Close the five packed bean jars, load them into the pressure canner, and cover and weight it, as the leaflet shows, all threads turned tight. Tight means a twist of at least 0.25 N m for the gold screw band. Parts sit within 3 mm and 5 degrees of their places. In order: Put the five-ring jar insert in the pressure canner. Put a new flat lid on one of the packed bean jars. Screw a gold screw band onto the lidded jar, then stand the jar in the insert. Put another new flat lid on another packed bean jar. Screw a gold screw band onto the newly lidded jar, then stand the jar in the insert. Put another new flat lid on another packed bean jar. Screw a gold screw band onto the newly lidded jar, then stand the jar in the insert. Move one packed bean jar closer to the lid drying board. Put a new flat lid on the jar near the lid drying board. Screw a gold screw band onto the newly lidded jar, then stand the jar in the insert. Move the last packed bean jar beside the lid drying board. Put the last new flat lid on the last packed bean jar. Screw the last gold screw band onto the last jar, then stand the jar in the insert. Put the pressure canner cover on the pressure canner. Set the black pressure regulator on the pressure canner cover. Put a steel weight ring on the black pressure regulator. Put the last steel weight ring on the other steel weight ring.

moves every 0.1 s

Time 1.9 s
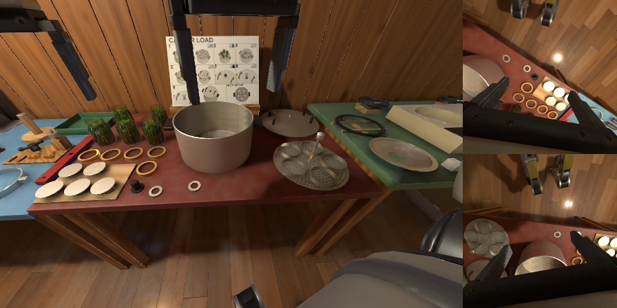C540 R504518305500600500409500460110e575477301 L433522306500600500409500459110e406479240 E476540

hold
R500498500 L500498500
R500492500e500491500 L500491500e500491500
R500483500e500482500 L500483500e500482500
R500477500e500478500 L500477500e500478500
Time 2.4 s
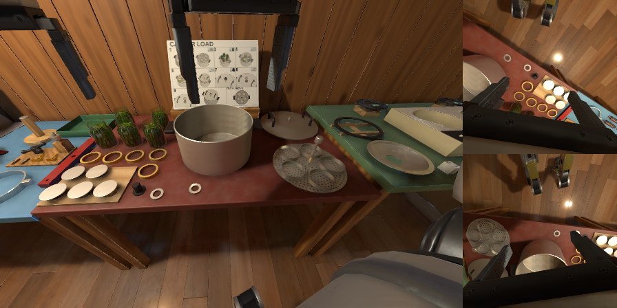C540 R504518305500600500409500460110e575479301 L433521306500600500409500459110e406481240 E476540

R500473500e499478499 L500474500e501478500
R500476500e499479499 L500476500e501479500
R500479500e500480500 L501478500e501480500
R500482500e500481501 L500481500e500480500
R500481500e500480500 L500481500e500480500
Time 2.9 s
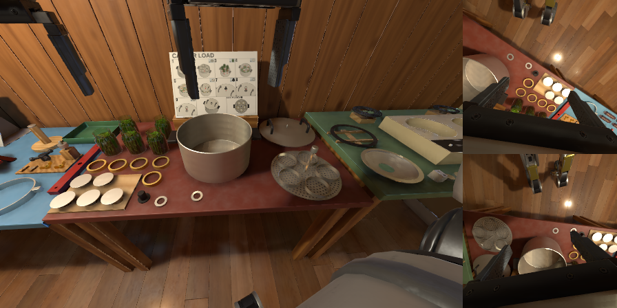C540 R504516305500600500409500460110e574477301 L433520306500600500409500459110e406479240 E476540

R500481500e500480500 L500481500e499480500
R500483500e501480501 L500483500e499480500
R500489500e501484501 L500490500e498484500
hold
R500500500
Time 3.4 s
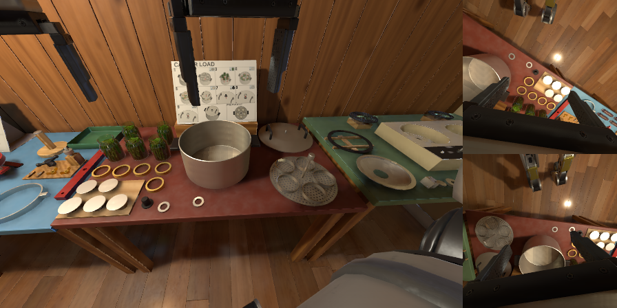C540 R504518305500600500409500460110e575477301 L433522306500600500409500459110e406479240 E476540

hold
hold
hold
B503500499
B512500494
B525500486
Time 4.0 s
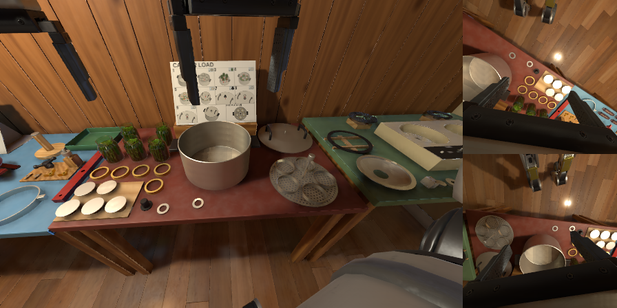C540 R504518305500600500409500460110e575478302 L433522306500600500409500459110e406480241 E476540

B539499478
B550499473
B557498470
L500500501 B560498468
B560498467
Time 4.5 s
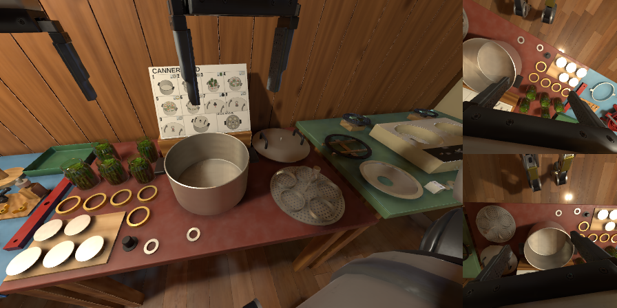C540 R504518305500600500409500460110e575477299 L433522306500600500409500459110e407479236 E476540

R501500500 B556499469
B548499474
B537499480
B524499487
B510500494
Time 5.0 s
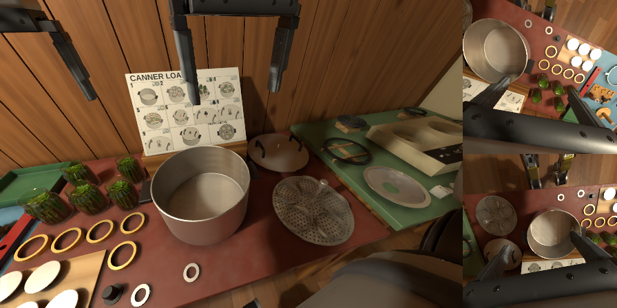C540 R504518305500600500409500460110e575477300 L433522306500600500409500459110e406479239 E476540

R500499498
hold
hold
hold
hold
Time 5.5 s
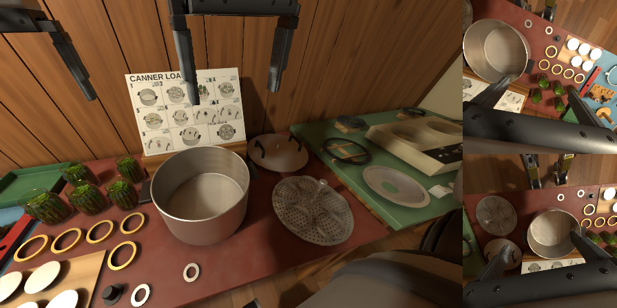C540 R504518305500600500409500460110e575477301 L433522306500600500409500459110e406479240 E476540

hold
E501500
E516504
E541510
E564515
E569516
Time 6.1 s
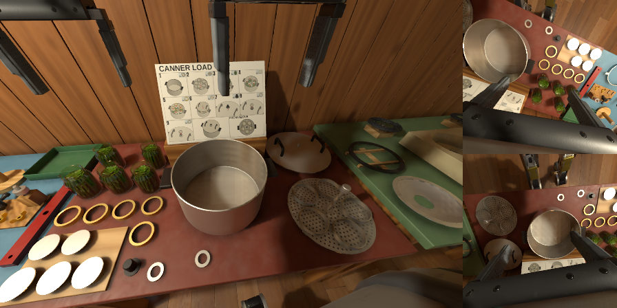C543 R517517304500600500403500476110e586477288 L447521317500600500403500476110e409479257 E486543

E552512
hold
hold
hold
hold
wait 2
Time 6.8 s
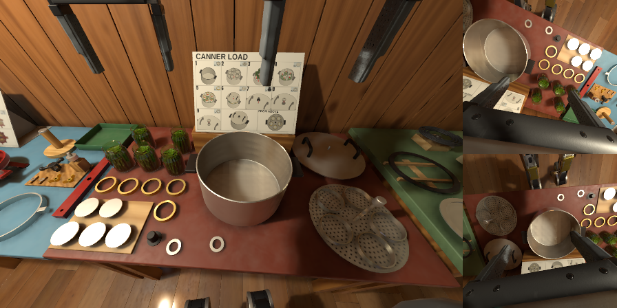C544 R528517302500600500401500490110e593476276 L460520325500600500401500490110e414478270 E494545

R509509500500502500460 L504505499499498493472
R520519500500504500460 L509511498498496484500
R531529501500507500469 L514517497497493475500
R539536501500510500500e535525489 L516518496496490470500
R543540501500512500500e537530485 L516516496494487468500
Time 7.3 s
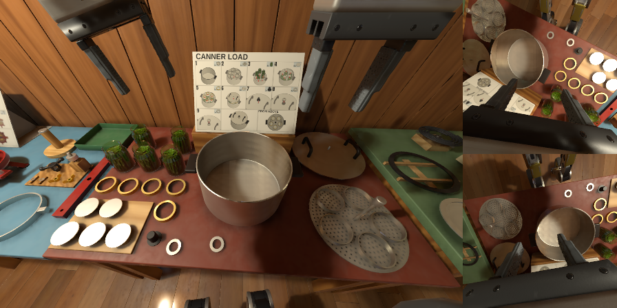C544 R540529302500600500400500500065e605484273 L465527323533594498407532479082e402487269 E494545

R544540501500514500500e536534484 L515512497493485468500e466531489
R544540501500516500500e534538483 L512509499492483469500e468530486
R544541501500516500500 L508507501491482470500e471531484
R544541501500517499500e529549481 L505506503490480472500
R544541501500517499500 L502505505489479473500
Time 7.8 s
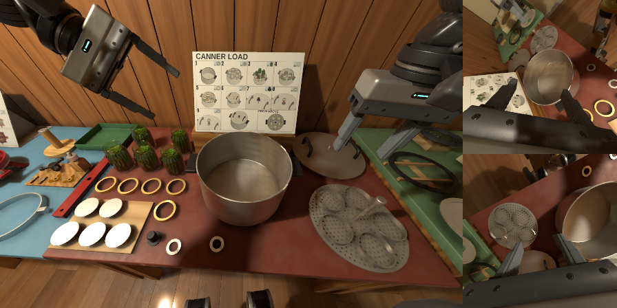C544 R564551303499600500404499529065e624507263 L471532323579562505450568447082e386503262 E494545

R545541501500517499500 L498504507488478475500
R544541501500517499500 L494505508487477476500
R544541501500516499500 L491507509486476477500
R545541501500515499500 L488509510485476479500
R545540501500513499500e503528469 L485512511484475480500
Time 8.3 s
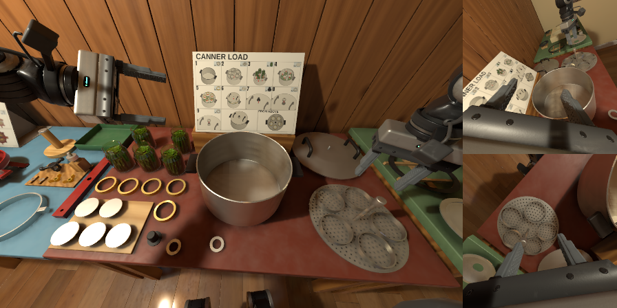C544 R585571303499600500416499554065e631532247 L468535327591530529504563422082e377517250 E494545

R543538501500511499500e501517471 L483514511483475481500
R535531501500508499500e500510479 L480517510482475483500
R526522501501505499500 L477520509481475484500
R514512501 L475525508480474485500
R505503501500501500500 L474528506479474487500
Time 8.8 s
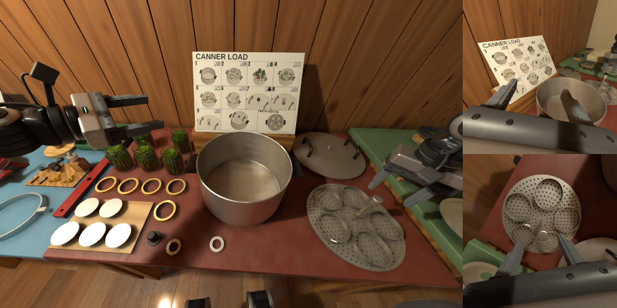C544 R604588303500600500425500567065e631538237 L456545333574518565562520424082e373524240 E494545

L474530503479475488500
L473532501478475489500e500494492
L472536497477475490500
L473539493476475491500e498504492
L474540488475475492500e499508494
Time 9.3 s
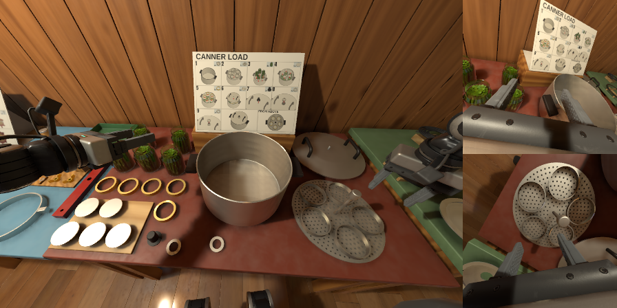C544 R604588303500600500426500567065e631538237 L441563332543537582590479463082e373523234 E494545

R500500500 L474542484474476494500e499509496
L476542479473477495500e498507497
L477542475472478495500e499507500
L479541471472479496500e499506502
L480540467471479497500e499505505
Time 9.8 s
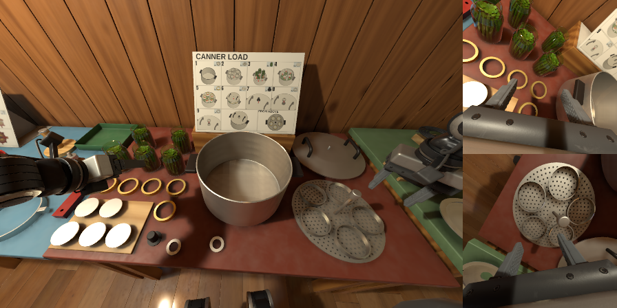C544 R604588303500600500426500567065e631538237 L428586320515573566592464518082e372527233 E494545

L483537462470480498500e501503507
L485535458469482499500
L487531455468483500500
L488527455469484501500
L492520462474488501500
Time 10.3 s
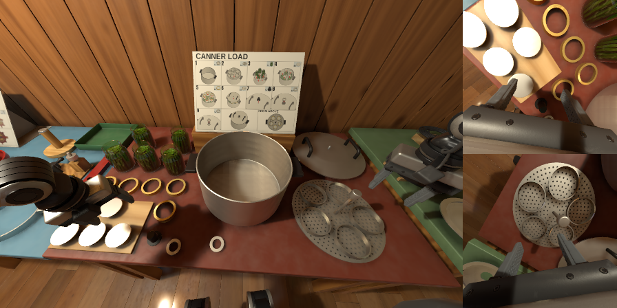C544 R604588303500600500426500567065e631538237 L421604297501598518577487563082e373528237 E494545

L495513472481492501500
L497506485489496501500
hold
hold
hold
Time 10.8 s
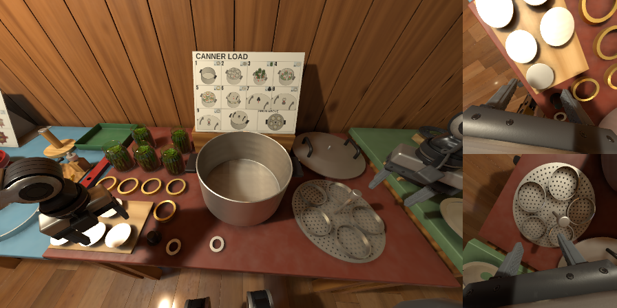C544 R604588303500600500426500567065e631538237 L419607289500600500572500570082e373528240 E494545

R487500505
R474500510
R469501512
R471501511
R482500507
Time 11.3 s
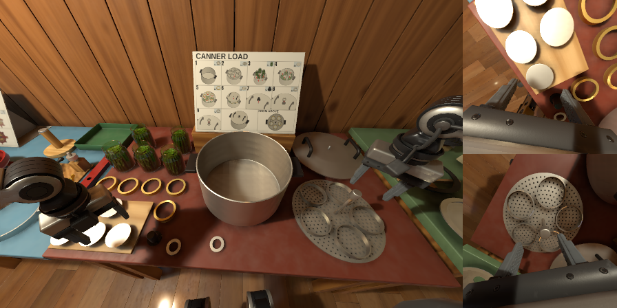C544 R592588308500600500426500567065e631531247 L419607289500600500572500569082e373528240 E494545

hold
hold
hold
R500511500500500500478
R500522500
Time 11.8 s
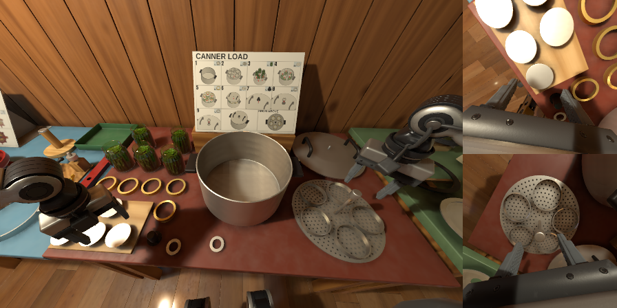C544 R591590309500600500426500567063e631531249 L419607289500600500572500569082e373528240 E494545

R500524500
R500520500
R500516500
R500512500
R500506500
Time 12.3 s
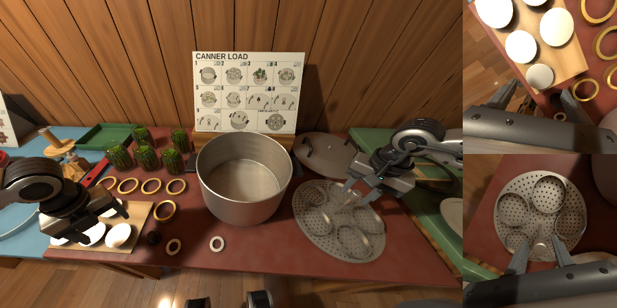C544 R591600309500600500426500567043e631530251 L419607289500600500572500569082e373528240 E494545

R500502500
hold
hold
R500500500500500500460
R500500500500500500460
R500500500500500500460
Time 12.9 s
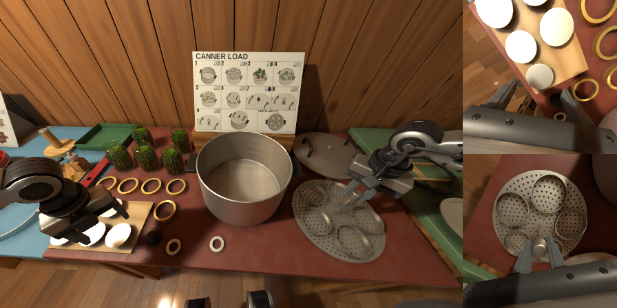C544 R591601309500600500426500567026e631530251 L419607289500600500572500569082e373528240 E494545

hold
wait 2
R500497500
R500485500
R500470500
R499455501
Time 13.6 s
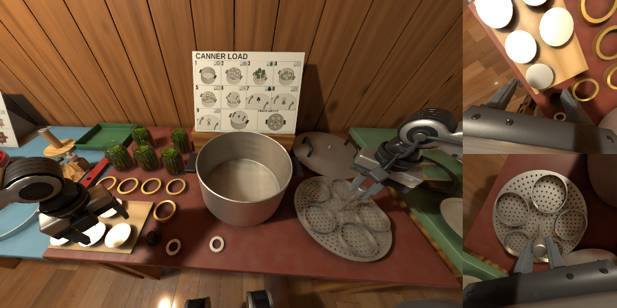C544 R591592308500600499426501567023e631530249 L419607289500600500572500569082e373528240 E494545

R499445500
R500441501
R500442501501501500500
R498443501
R494445502
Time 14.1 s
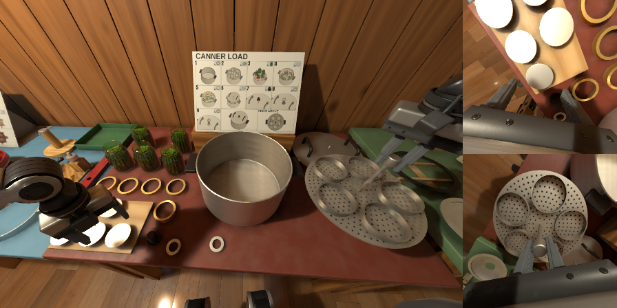C544 R590562309500600500426500568023e630527251 L419607289500600500572500569082e373528240 E494545

R482450506500501500500
R470458510
R458472515500501500500
R451486517
R448495518501501500500e477474537
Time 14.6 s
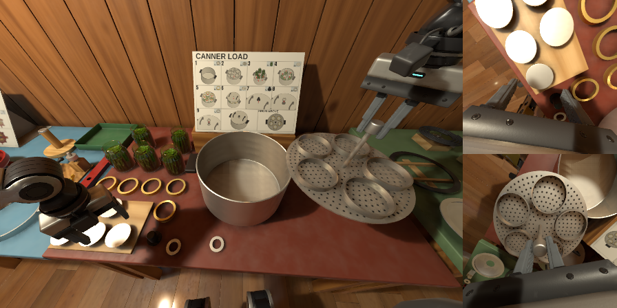C544 R570547315500600499428501569023e624514268 L419607289500600500572500569082e373528240 E494545

R447498518e473474536 Le500504497
R447498518500501500500e469476536
R447499518500501500500e465480535
R447499518e462483533
R447499518501501500500e460486531
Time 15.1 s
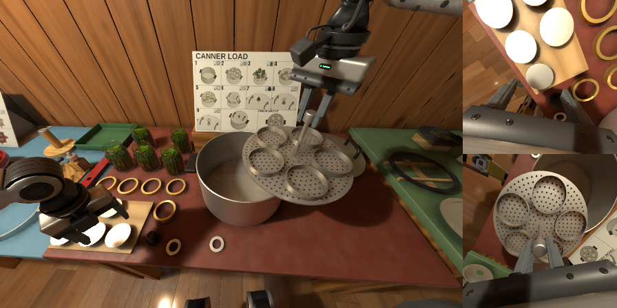C544 R545547324501600500429501570023e606502288 L419607289500600500572501569082e373529239 E494545

R447498519e456487529
R448500519500501501500e455491526
R449506518500501501500e455497524
R453514516501501500500e457502521
R467522512e470507515
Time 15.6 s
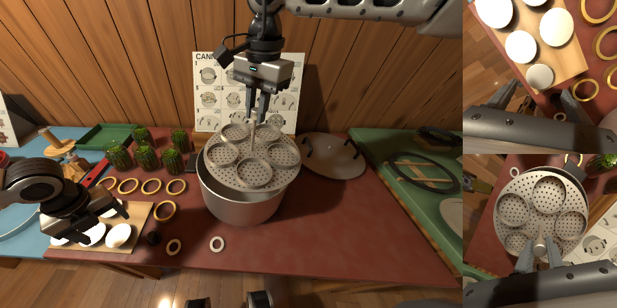C544 R515551334500600500431500572023e581499302 L419608289500600500572500569082e373529239 E494545

R482525507e484509509
R494516504e494506504
hold
hold
hold
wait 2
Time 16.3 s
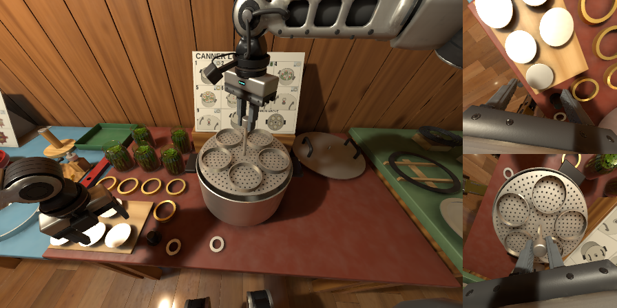C544 R512557335500600500431500572023e577501304 L419607289500600500572500569082e373529239 E494545

R501498499
hold
hold
hold
R499510499
R499523498
